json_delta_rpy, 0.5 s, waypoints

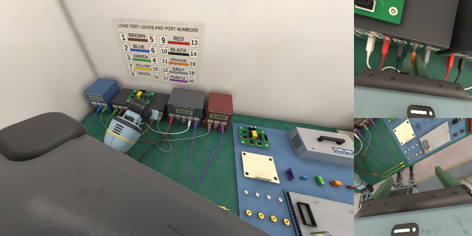R 377 -210 494, 0 0 -100, 0 -100 0, 110. L 518 400 51, 50 15 -85, 27 -96 -1, 11. Base. Head 28 47. Camera 117 37 616, 60 31 -73, 46 -89 0

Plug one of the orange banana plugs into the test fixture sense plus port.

{"right": {"position": {"x": 0.6, "y": 0.1, "z": -0.3}, "rotation": {"roll": 0.1, "pitch": 0.2, "yaw": -0.1}}, "left": {"position": {"x": 15.6, "y": 4.5, "z": 0.2}, "rotation": {"roll": 0.1, "pitch": -0.5, "yaw": 0.0}, "grip": 0.05}, "base": {"forward": -0.3, "left": 0.3, "turn_left": 0.0}}
